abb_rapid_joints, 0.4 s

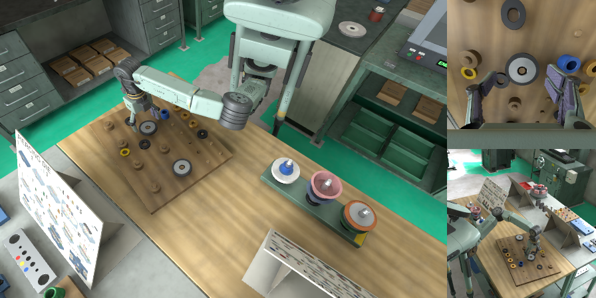R joints -7 113 83 98 67 93 14, 567 -357 83, 0 0 -100, -95 31 0, 91. Torso joints 583. Base. Camera 1059 138 835, -54 -17 -82, -37 93 5
MoveAbsJ [-6.6,112.7,82.8,98.3,66.6,93.4,14.1], vmax, fine, tool0;
g_MoveTo 91.0;
Set_torso [582.5];
Set_base [0.0,0.0,0.0];

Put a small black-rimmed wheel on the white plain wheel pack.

MoveAbsJ [-6.9,110.8,84.9,100.7,68.8,90.9,13.0], vmax, fine, tool0;
Set_base [-0.1,-0.1,0.0];
